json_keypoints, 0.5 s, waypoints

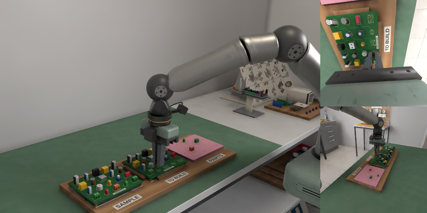R 352 549 914, 0 0 -100, -100 0 0, 8. Camera -306 1200 1397, 67 -67 -32, -70 -72 3
{"arm": {"points": [352.7, 549.0, 1033.9, 366.3, 548.7, 913.9, 338.6, 548.8, 913.9]}}

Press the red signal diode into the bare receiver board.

{"arm": {"points": [352.4, 549.3, 1027.7, 362.7, 549.1, 907.8, 342.7, 549.1, 907.7]}}
